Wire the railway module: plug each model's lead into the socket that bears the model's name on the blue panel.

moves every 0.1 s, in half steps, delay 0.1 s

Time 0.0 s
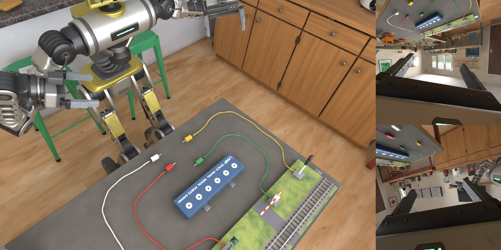C551 R436630388587536534463503593110e357672390 L537617450508538408597476498110e532647552

hold
B502500494
B508500480
B516499462
L501502496 B522499447
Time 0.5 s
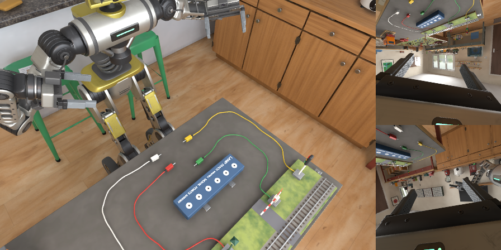C551 R434630386588536530467503594110e356672391 L537617445504538408597476495110e534647548

R499502497 B525499440
B524499442
B521499451
B514499467
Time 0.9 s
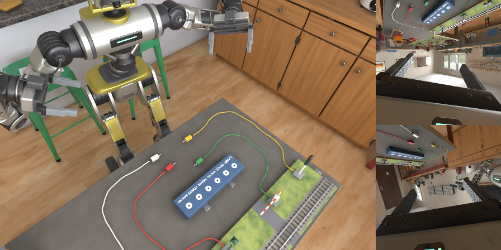C551 R425630379592536515483503599110e349672397 L537618418488539408595476478110e551647522

B506500486
R501498503 L500498504
hold
hold
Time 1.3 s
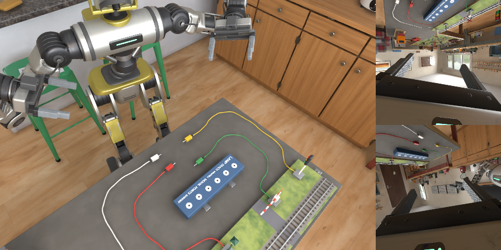C551 R423630377593536511487503599110e347672399 L536617413485538409594476474110e556647512

hold
R511510493499496502460
R527522484499492504460
R545536472497486507460
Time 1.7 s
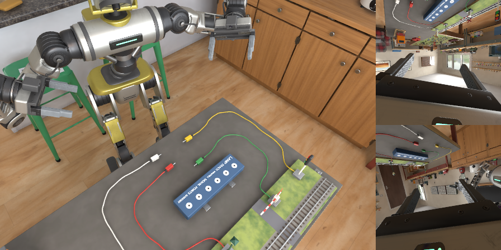C551 R424631377592536512486503599093e347672399 L536617413485538409594476474110e556648512

R561546463497482509467
R569556457496480511500
R572560456496480511500
R574562457494480511500e537478435
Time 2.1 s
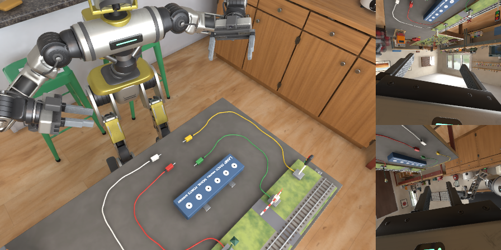C551 R436641369588543523473504596037e347666390 L536617413485538409594476474110e556648512

R574562455494478511500e559494434
R576564458496478511500e577506437
R577564460495478513500e587512445
R577564465493478512500e594514454
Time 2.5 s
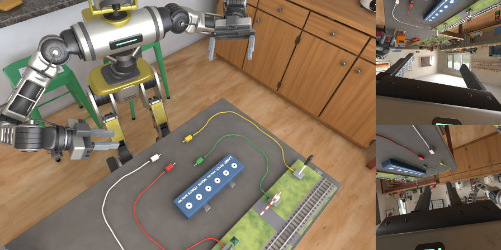C551 R454656359578551537455503589037e358664377 L536618413485539409594476474110e556647512

R576564467494478511500
R577568471496480511500
R577568477495480513500
R573568487494480511500
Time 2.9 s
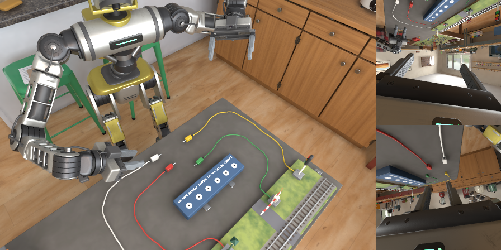C551 R470670352566559546441502581037e378666368 L536617413485539409594476474110e556647512

R568564495495480509500
R551552506495486507500
R532534512498492506500
R514516507
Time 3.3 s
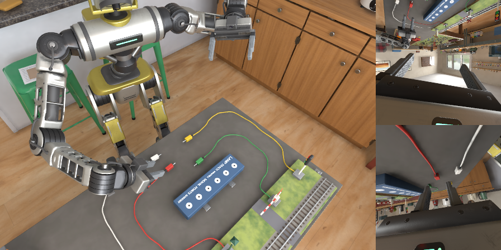C551 R482683352555565552431500573037e395665365 L536617413485539409594476474110e556647512

R506504502
hold
hold
R506508507
R515520516500498500500
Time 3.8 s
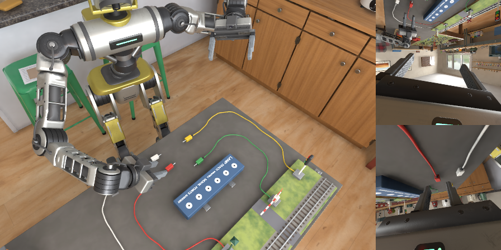C551 R484684353555565553431500572037e397666365 L536617413485538409594476474110e556648512

R521528523
R523528524500498500500
R520524520
R515520516
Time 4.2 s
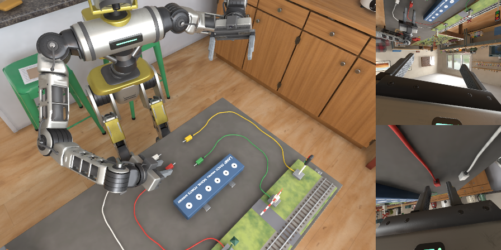C551 R488689357554565553430500571037e399668367 L536617413485538409594476474110e556648512

R511512511
hold
R502502501
R500502500500500500463
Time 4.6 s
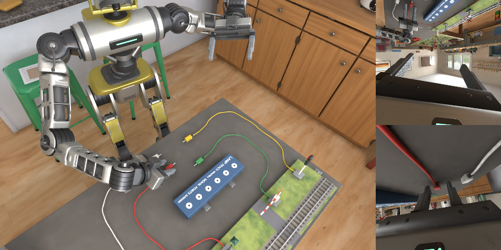C551 R490692360554565553430500571037e400669368 L536617413485538409594476474110e556648512

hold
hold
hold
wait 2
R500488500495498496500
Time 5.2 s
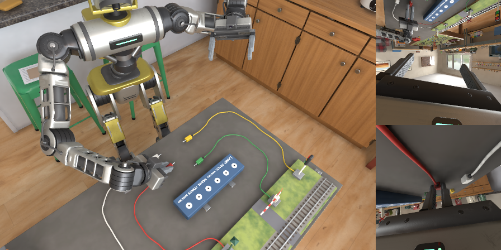C551 R490692360554565553430500571013e400669368 L536617413485538409594476474110e556648512

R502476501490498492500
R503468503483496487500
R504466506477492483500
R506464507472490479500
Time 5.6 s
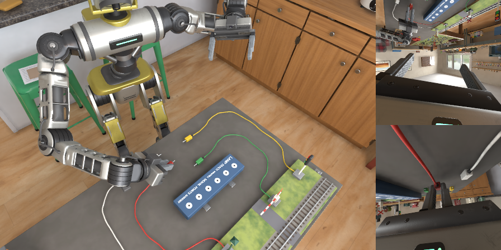C551 R491688360556566550429509570013e399669368 L536617413485538409594476474110e556648512

R508464507472490479500e491504501
R514466509468488482500
R519466513468488484500
R520468514468490484500
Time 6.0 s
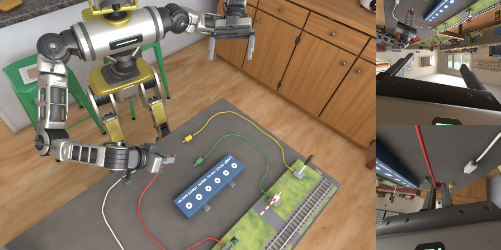C551 R492680361563567540427534559013e396669367 L536617413485538409594476474110e556648512

R524472515468490484500
R526476516464488487500
R530478517464488489500
R532482516466488489500
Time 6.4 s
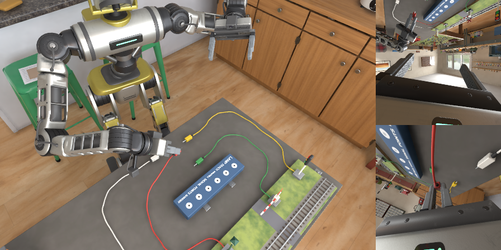C551 R497674365568568528427555542013e398668367 L536617413485538409594476474110e556647512

R535486515465490491500
R536488513464488493500
R536488511463488495500
R537492510463488497500
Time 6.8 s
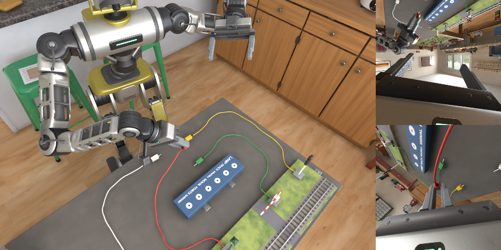C551 R505671368570570515429568519013e402666365 L536617413485538409594476474110e556647512

R540494508465488498500
R540494506464488499500e540488500
R541496505463488501500
R542498503464488504500
